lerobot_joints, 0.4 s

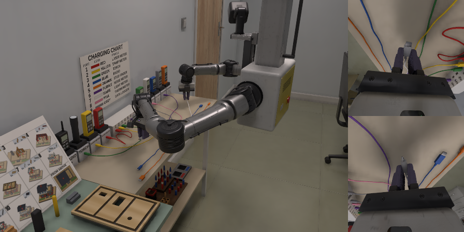R joints 77 36 -78 102 77 -99 117, 532 -167 63, 4 -7 -100, -81 -59 1, 11. L joints 65 70 -64 112 83 -95 122, 455 389 66, 0 0 -100, 99 -15 0, 15. Torso joints 192. Base. Camera -366 1472 768, 47 -78 -41, -86 -52 0
{"right_j1.pos": 77.3, "right_j2.pos": 36.4, "right_j3.pos": -78.0, "right_j4.pos": 101.6, "right_j5.pos": 76.9, "right_j6.pos": -98.7, "right_j7.pos": 116.8, "right_grip.pos": 11, "left_j1.pos": 64.7, "left_j2.pos": 69.6, "left_j3.pos": -64.2, "left_j4.pos": 112.3, "left_j5.pos": 82.8, "left_j6.pos": -95.1, "left_j7.pos": 121.6, "left_grip.pos": 16, "t1.pos": 191.8, "forward.pos": 0.0, "left.pos": 0.0, "turn_left.pos": 0.0}

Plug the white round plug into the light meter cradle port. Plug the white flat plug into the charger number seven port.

{"right_j1.pos": 80.7, "right_j2.pos": 28.8, "right_j3.pos": -79.1, "right_j4.pos": 83.9, "right_j5.pos": 76.7, "right_j6.pos": -94.9, "right_j7.pos": 82.4, "right_grip.pos": 0, "left_j1.pos": 71.5, "left_j2.pos": 52.9, "left_j3.pos": -67.3, "left_j4.pos": 97.2, "left_j5.pos": 79.6, "left_j6.pos": -99.2, "left_j7.pos": 93.0, "left_grip.pos": 0, "t1.pos": 191.2, "forward.pos": 0.0, "left.pos": 0.1, "turn_left.pos": 0.0}
